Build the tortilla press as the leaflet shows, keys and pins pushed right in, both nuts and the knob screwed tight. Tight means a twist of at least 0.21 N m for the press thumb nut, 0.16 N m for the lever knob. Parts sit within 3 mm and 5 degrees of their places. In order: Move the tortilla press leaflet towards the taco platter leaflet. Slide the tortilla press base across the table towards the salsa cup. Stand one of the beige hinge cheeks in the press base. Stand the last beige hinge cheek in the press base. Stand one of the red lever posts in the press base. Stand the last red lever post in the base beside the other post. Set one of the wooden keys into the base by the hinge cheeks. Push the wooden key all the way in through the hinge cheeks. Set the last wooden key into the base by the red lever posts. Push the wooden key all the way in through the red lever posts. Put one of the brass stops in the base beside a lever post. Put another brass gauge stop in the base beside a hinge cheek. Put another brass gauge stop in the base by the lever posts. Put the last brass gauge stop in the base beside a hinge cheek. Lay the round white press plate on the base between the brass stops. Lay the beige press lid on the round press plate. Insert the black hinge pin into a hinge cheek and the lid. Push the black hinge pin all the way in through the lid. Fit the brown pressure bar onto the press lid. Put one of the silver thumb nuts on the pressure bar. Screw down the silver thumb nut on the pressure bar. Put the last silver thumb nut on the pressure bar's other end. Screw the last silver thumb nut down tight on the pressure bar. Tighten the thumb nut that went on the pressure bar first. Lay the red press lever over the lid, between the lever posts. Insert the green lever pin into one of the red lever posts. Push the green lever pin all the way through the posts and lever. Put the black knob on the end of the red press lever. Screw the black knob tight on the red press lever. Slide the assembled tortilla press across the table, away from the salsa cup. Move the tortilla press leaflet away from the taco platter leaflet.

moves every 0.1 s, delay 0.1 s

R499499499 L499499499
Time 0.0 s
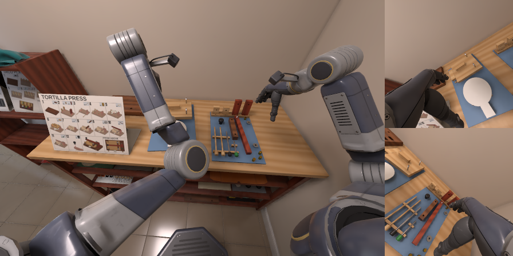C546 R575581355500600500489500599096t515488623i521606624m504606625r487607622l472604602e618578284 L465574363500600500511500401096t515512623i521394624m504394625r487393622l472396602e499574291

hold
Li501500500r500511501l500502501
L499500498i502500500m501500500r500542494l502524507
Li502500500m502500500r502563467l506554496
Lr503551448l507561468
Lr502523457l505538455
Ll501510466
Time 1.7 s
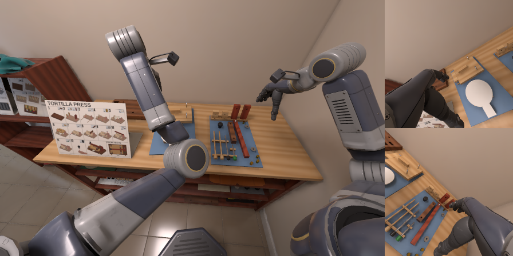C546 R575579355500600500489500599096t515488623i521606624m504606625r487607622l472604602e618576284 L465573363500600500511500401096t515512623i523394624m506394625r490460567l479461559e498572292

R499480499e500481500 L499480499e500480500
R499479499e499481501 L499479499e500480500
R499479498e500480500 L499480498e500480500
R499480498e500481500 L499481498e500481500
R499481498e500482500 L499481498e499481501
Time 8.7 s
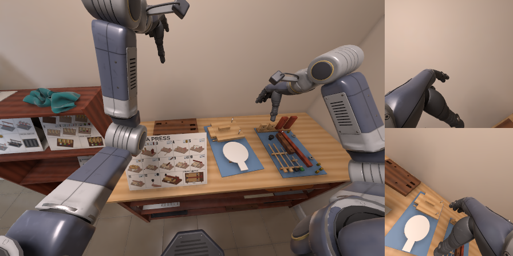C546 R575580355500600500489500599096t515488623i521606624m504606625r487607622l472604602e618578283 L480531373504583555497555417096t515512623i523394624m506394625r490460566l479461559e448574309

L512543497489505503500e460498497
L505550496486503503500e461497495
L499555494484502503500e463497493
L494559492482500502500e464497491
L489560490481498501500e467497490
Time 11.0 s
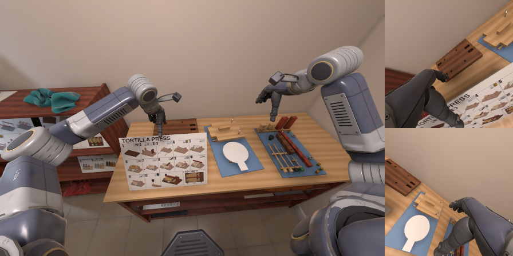C546 R575581355500600500489500599096t515488623i521606624m504606625r487607622l472604602e618579283 L466608353502597474511474404096t515512623i523394624m506394625r490460566l479461559e406570294

hold
hold
L500501499t500499500i500502501m500501500
L501507496t500491501i500512501m500509500
L501515493t500488501i500514501m500512500
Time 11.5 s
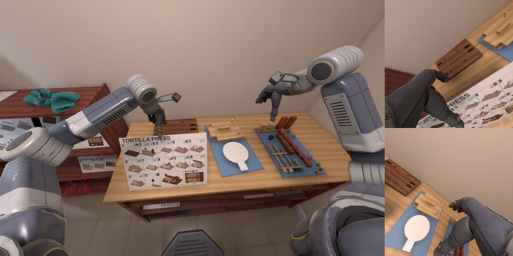C546 R576581355500600500489500599096t515488623i521606624m504606625r487607622l472604602e618579283 L466608352503597474511474404096t515512623i523395624m506394625r490460566l479461559e405570294

L501518492500500499500t500486501i501512500m500512500
L501519492t500489500i501510499m500512500
L500517493t500489500i500511500m500512500
L500514494500501500500t500487500i500512500m500512500e497504497
L500512495t500487500i500512500m500512500e498503498
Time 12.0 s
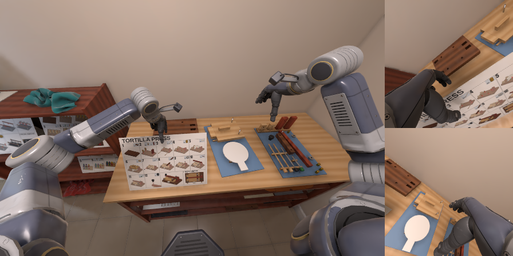C546 R576581355500600500489500599096t515488623i521606624m504606625r487607622l472604602e618579283 L467618349503597474511474404064t515493624i524415625m506413625r490460566l479461559e404576292

L500510496t500489500i500512500m500512500
L500506497t500491500i500512500m500512500
Lt500491500i500505500m500511500
Lt500491500i500505500m500505500
Lt500496500i500505500m500505500
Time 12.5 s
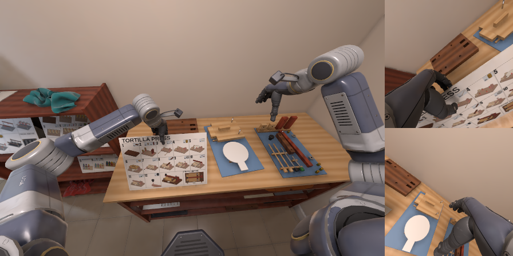C546 R575580355500600500489500599096t515488623i521606624m504606625r487607622l472604602e618578283 L467622348503596474510474404027t515475625i524433625m506433625r490460566l479461559e404578291

Lt500496500i500505500m500505500
Lt500496500i500506500m500505500
Lt500495500i500505500m500505500
Lt500495500i500506500m500505500
Lt500495500i500506500m500505500
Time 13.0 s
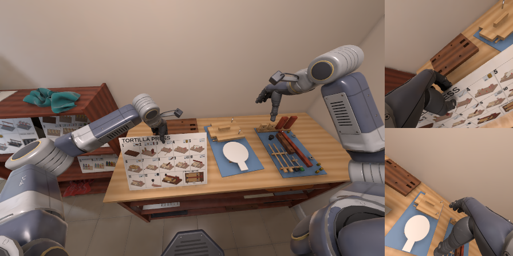C546 R575580355500600500489500599096t515488623i521606624m504606625r487607622l472604602e618578284 L467622348503596474510474404014t515469625i524440626m506439626r490460566l479461559e404578291

Lt500495500i500506500m500506500
Lt500495500m500505500
Lt500495500i499501500m500506500
L499500498t500494499i499499499
Lt500493497i499506498m500504497r500500499
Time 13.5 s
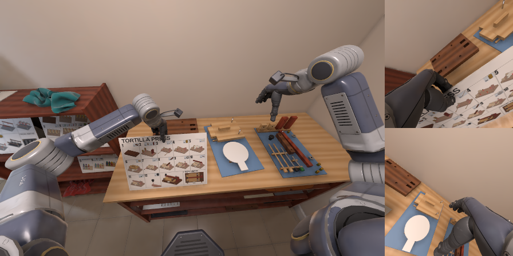C546 R575580355500600500489500599096t515488623i521606624m504606625r487607622l472604602e618578283 L467622348503597474510474404001t515462625i524446626m506447627r490460566l479461559e403578291

Lt502481492i498513495m499510493r500500497l500500498
Lt503471486i496518493m499515490
Lt504468484i495517492m499516490r500500497l501500497
Lr500500497
Lm500515491r500500497l501499498
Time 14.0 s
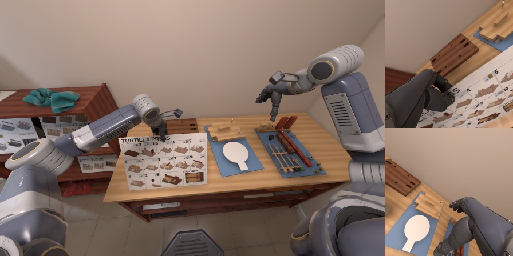C546 R575580355500600500489500599096t515488623i521606624m504606625r487607622l472604602e618578283 L467622348503596474510474404000t515460624i525448625m505448625r490460563l479461556e403578291

Lr500500497l500500498
Lr500500497l500500498
hold
Li494517492r500499497l500499498
L500498497
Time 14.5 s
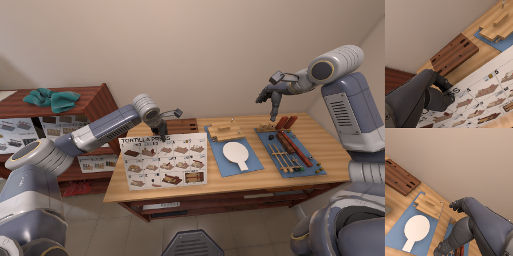C546 R576580355500600500489500599096t515488623i521606624m504606625r487607622l472604602e618578283 L467622348503596474510474404000t516460624i525448625m506448625r490460559l479460554e403578291

L500497495
L499497495r500499499l500499499
L499497495
L499497495
L499497495r500499499l500499499
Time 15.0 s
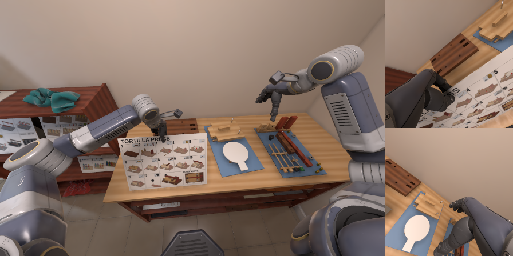C546 R575580355500600500489500599096t515488623i521606624m504606625r487607622l472604602e618578283 L467621346503596474510474404000t515460624i521448626m506448625r490459557l478459552e403578290

hold
L500498498
Lr499498499
hold
L500498498
L500496492
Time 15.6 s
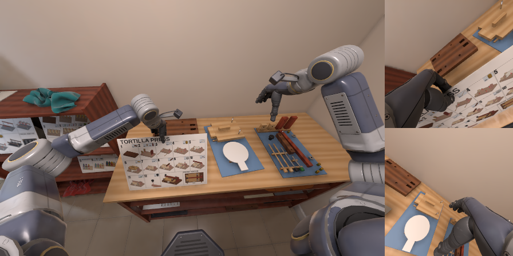C546 R576580355500600500489500599096t515488623i521606624m504606625r487607622l472604602e618578283 L468620345503596474510474404000t515460624i521448626m506448625r490457556l478458551e403578290

L500493485
L500491481
L501491480
L501488480
L501484482e498491500
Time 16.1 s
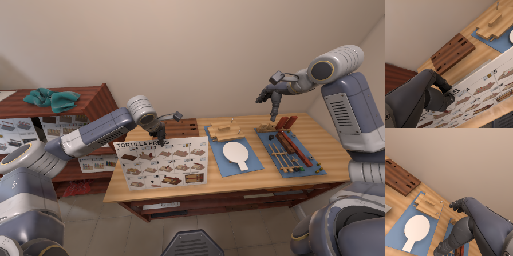C546 R576580355500600500489500599096t515488623i521606624m504606625r487607622l472604602e618578284 L468616336503597474510474404000t515460624i521448625m506448625r490457556l478458551e400577288

L500478489e499487502
L500474495e500485504
L500473498t503469484
L500474499
L500479499
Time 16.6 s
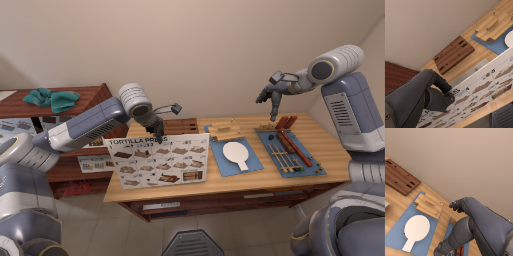C546 R576580355500600500489500599096t515488623i521606624m504606625r487607622l472604602e618578284 L469603333503597474510474404000t515460624i521448625m506448625r490457556l478458551e401570290

L499485498
L499491499
hold
hold
L499499498
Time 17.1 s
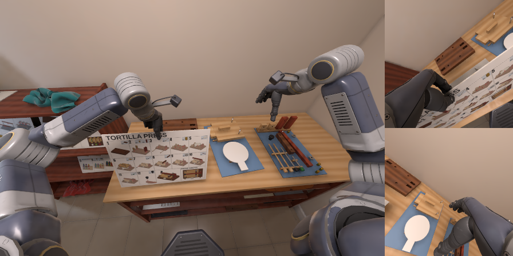C546 R576580355500600500489500599096t515488623i521606624m504606625r487607622l472604602e618578284 L469599333503597474510474404000t515460624i521448625m506449625r490457556l478458551e401568291

L498499499500499500500
L494498502500496500500
L489497505500493500500
L484497508500490500500e493490495
L479496511500487500500e491482493
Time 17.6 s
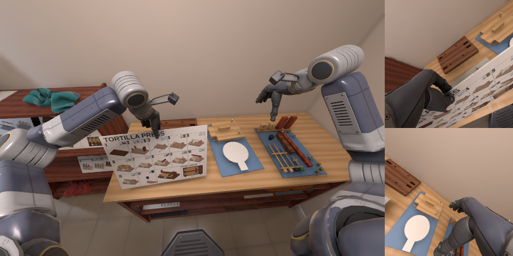C546 R576580355500600500489500599096t515488623i521606624m504606625r487607622l472604602e618578284 L465599336506596474519474405000t515460624i521448625m506448625r490457556l478458551e399566289

L477496513500485500500e494486495
L476496513500484500500e496493496
L476496513500484500500e497496497
L476495514501484500500e498496498
L476496513500484501500e499497499
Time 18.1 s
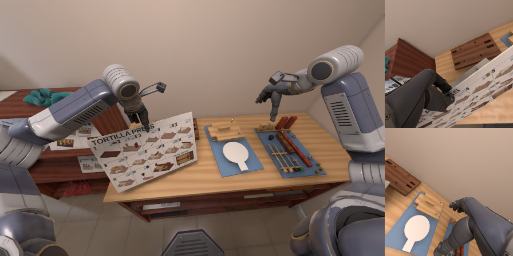C546 R575581355500600500489500599096t515488623i521606624m504606625r487607622l472604602e618579283 L452598344513596477546474415000t515460624i521448625m506448625r490457556l478458551e396562287

L476496513500484501500e500497500
L476496514500484500500e500497500
L476497513500484500500t502469484i498516492m499514492e500497500
L476497513500484500500e501497501
L476498513501484500500i497514494e503497503
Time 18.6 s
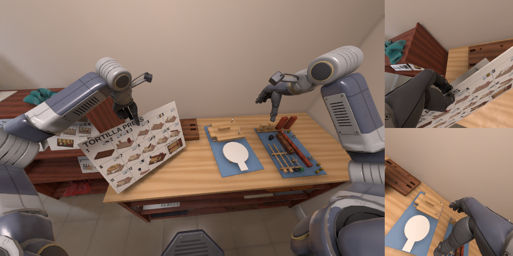C546 R576581355500600500489500599096t515488623i521606624m504606625r487607622l472604602e618579283 L440597351519596481568473431000t515460624i525449625m505449625r490457556l478458551e396561286

L477499513501484501500i495508497m500513493e504497504
L477499513500484501500e505497505
L476499513500484500500t504469484i496510496m499516491e505496505
L476500513500484500500i496512495m495518489e505497504
L476500513500484500500e507498506
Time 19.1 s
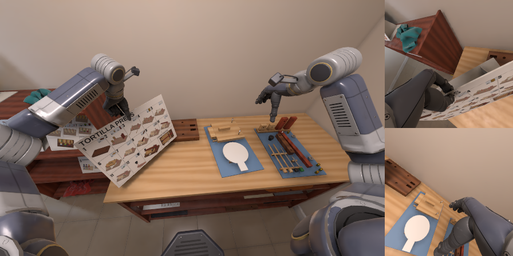C546 R576581355500600500489500599096t515488623i521606624m504606625r487607622l472604602e619579283 L426597360524596489587474458000t514460624i524449626m507447625r490457556l478458551e398559288

L477500513501484500500t504469484i497513494m497517490e508498508
L477501513501484500500e508497507
L477502512500484500500t504469484i496511495m498516491
L477502513500484500500i495508496
L477501513501484501500
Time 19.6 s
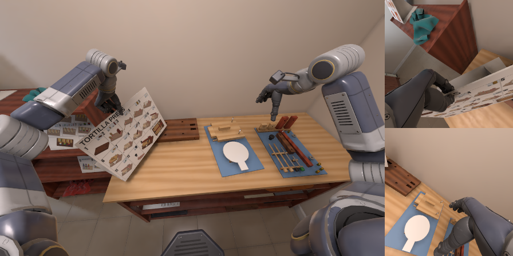C546 R576580355500600500489500599096t515488623i521606624m504606625r487607622l472604602e619578283 L413597368526596496595473486000t513460624i525450625m505447626r490457556l478458551e402557292

L480502511501486501500t506469484i496510496m499516491
L482501508500488500500i496513494m500515491
L486500506500491500500
L491500504500494500500i496516493m498515491
Li497516493m500514492
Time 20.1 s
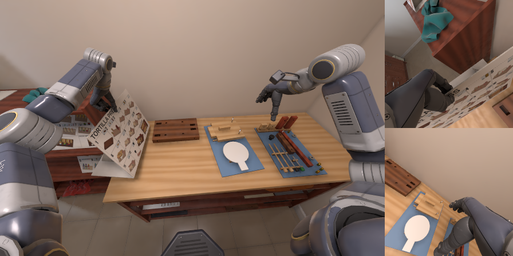C546 R576580355500600500489500599096t515488623i521606624m504606625r487607622l472604602e619578283 L404599373526596502596474506000t514460624i521447626m506448625r490457556l478458551e408556296

L499499499501499501500i498518492m499514492
Li499519491
Li497516492m500513492
L500500497i497514493m498515491
L501508497500500499500i497513494m497517490
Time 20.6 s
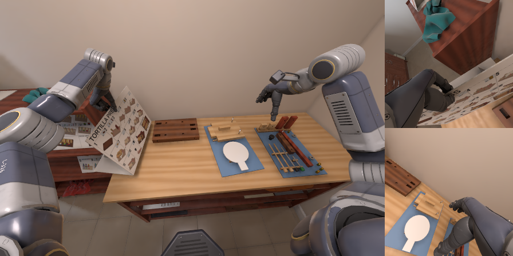C546 R576580355500600500489500599096t515488623i521606624m504606625r487607622l472604602e619578283 L404599373525597503596475506000t515460624i523449625m508448625r490457556l478458551e408557296

L502517497500501499500
L502523497i496511495m498516490
L502525496500501500500e497511498
L502521496500501500500
L501516497i496513494m499515491
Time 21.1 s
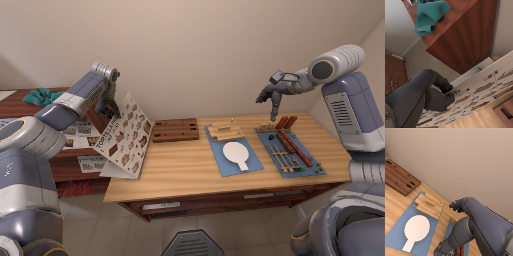C546 R576581355500600500489500599096t515488623i521606624m504606625r487607622l472604602e619579283 L405612372526597502596474505000t515460624i525448625m506448625r490457556l478458551e406563294

L499513497
L497511498
L490509497i495512495
L483507496
L480508496
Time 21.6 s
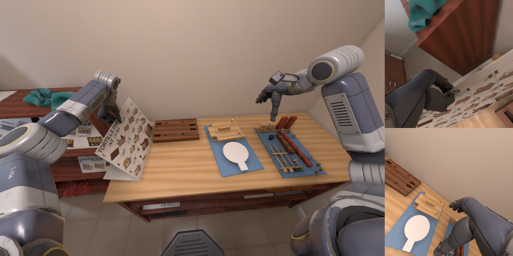C546 R576581355500600500489500599096t515488623i521606624m504606625r487607622l472604602e618579283 L401618372526597502596474505000t515459624i524448626m506447625r490457556l478458551e404567293

L480509496i496515494m498516491
L482509497
L484507497i497516493
L488505497m498517490
L491503497i496514493
